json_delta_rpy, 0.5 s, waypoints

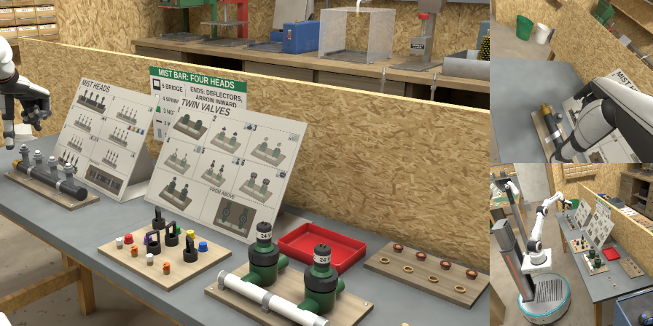R 423 729 142, 1 2 -100, 71 70 2, 100, tips 21 -16 175, 22 148 176, 9 62 106, -14 57 94, -30 56 84. Base. Camera 15 -779 581, 59 73 -35, 77 -63 0

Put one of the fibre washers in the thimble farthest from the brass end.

{"arm": {"position": {"x": 0.8, "y": -1.8, "z": 1.1}, "rotation": {"roll": 0.1, "pitch": 0.0, "yaw": 0.0}, "thumb": {"thumb_x": -0.5, "thumb_y": 0.7, "thumb_z": 0.4}, "index": {"index_x": -0.1, "index_y": 0.1, "index_z": 0.0}, "middle": {"middle_x": 0.5, "middle_y": 0.5, "middle_z": 0.7}, "ring": {"ring_x": -0.1, "ring_y": 0.0, "ring_z": 0.1}, "little": {"little_x": 0.2, "little_y": 0.2, "little_z": -0.7}}, "base": {"forward": 17.4, "left": -101.2, "turn_left": 0.0}}
